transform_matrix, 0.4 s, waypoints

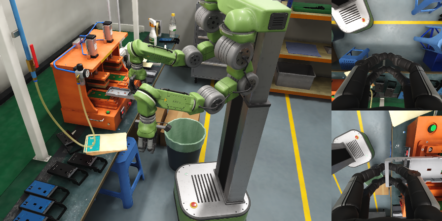R 450 -132 191, 1 0 -100, 94 -34 1, 1, tips 18 -8 145, 18 9 146, -18 9 146, -18 -8 145. L 430 343 217, 1 0 -100, 34 94 0, 0, tips 18 8 146, 18 -5 146, -18 -6 146, -18 7 146. Base. Camera 475 1178 1010, -11 -80 -58, -99 12 2
right matrix: 0.343 0.939 0.005 0.450 0.939 -0.343 -0.002 -0.132 0.000 0.006 -1.000 0.191; gripper: 0.001; thumb: 0.018 -0.008 0.145; index: 0.018 0.009 0.146; middle: -0.018 0.009 0.146; ring: -0.018 -0.008 0.145
left matrix: -0.940 0.342 0.005 0.430 0.342 0.940 0.000 0.343 -0.005 0.002 -1.000 0.217; gripper: 0.000; thumb: 0.018 0.008 0.146; index: 0.018 -0.005 0.146; middle: -0.018 -0.006 0.146; ring: -0.018 0.007 0.146
base: 0.000 0.000 0.000

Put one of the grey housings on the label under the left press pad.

right matrix: 0.344 0.939 0.027 0.525 0.939 -0.344 0.001 -0.157 0.010 0.026 -1.000 0.181; gripper: 0.000; thumb: 0.018 0.013 0.134; index: 0.018 -0.025 0.123; middle: -0.018 -0.025 0.124; ring: -0.018 0.024 0.125
left matrix: -0.939 0.343 0.004 0.431 0.343 0.939 0.002 0.343 -0.003 0.003 -1.000 0.217; thumb: 0.018 0.006 0.144; index: 0.018 -0.001 0.145; middle: -0.018 -0.004 0.145; ring: -0.018 0.003 0.144
